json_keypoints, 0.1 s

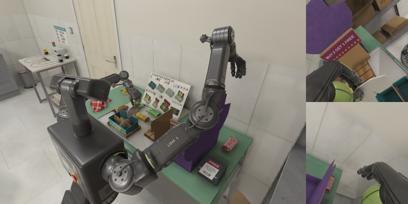R 601 -259 1382, 0 0 -100, 98 -19 0, 96, tips 15 -12 123, 21 106 124, 4 106 125, -13 107 122, -28 104 102. L 500 291 1033, 1 -1 -100, 0 100 -1, 0, tips 15 -40 124, 24 -54 125, 6 -54 125, -10 -41 57, -22 -41 51. Base. Camera -154 -540 1732, 60 60 -54, 69 -72 -2
{"right": {"points": [600.5, -258.9, 1501.5, 543.8, -247.8, 1381.4, 657.7, -269.8, 1381.6], "thumb": [15.0, -12.0, 123.1], "index": [21.1, 105.6, 124.2], "middle": [3.9, 106.3, 125.3], "ring": [-12.5, 106.7, 121.6], "little": [-28.2, 104.4, 102.2]}, "left": {"points": [498.4, 292.4, 1152.6, 499.6, 301.2, 1032.5, 499.6, 281.2, 1032.7], "thumb": [14.9, -39.7, 123.8], "index": [23.5, -53.8, 125.4], "middle": [6.2, -53.7, 125.1], "ring": [-10.0, -41.4, 56.9], "little": [-21.5, -41.1, 51.1]}, "base": [0.0, 0.0, 0.000]}

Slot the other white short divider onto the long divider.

{"right": {"points": [600.5, -258.8, 1501.5, 543.8, -247.6, 1381.4, 657.7, -269.7, 1381.6]}, "left": {"points": [482.1, 340.9, 1150.6, 482.5, 350.6, 1030.6, 482.6, 330.6, 1030.7], "thumb": [15.8, -48.0, 121.0], "index": [22.6, -49.8, 124.0], "middle": [5.9, -49.4, 123.1], "ring": [-10.1, -41.5, 56.8], "little": [-21.0, -40.6, 51.3]}, "base": [0.0, -0.1, 0.000]}
